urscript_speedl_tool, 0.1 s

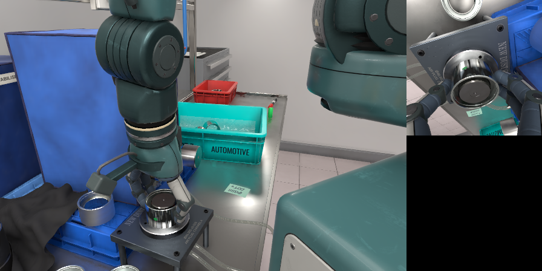R -60 252 331, 1 98 21, -79 -12 60, 49, tips 0 -33 123, 10 30 123, -10 31 123. Camera 1187, 0 39 92, 100 0 0

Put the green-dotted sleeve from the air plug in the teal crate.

speedl(in_tool([0.000, 0.000, 0.000, 0.00, 0.00, 0.00]), a=5)
rq_move(180)
set_thumb([0.000, 0.105, -0.049])
set_index([0.000, -0.086, -0.019])
set_middle([0.000, -0.075, -0.019])
